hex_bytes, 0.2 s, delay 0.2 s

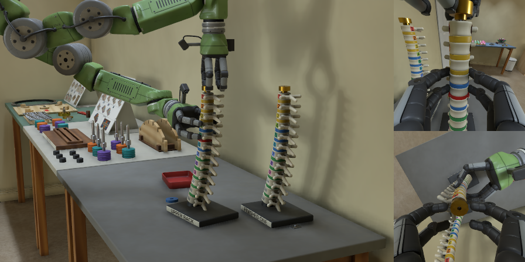R 43 172 1465, 0 100 0, -10 0 100, 36, tips 18 -26 130, 18 26 131, -18 25 131, -18 -25 131. L 19 272 1472, 53 17 -83, -84 0 -54, 29, tips 19 22 146, 18 -23 146, -18 -24 146, -18 23 146. Base. Camera 520, 0 19 98, 100 1 0

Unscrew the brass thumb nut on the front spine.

8127A17FC7FF7FCD76B84800800800800800800800800800800800800800800800800800800E3A800800800800800800800800800800800800800800800
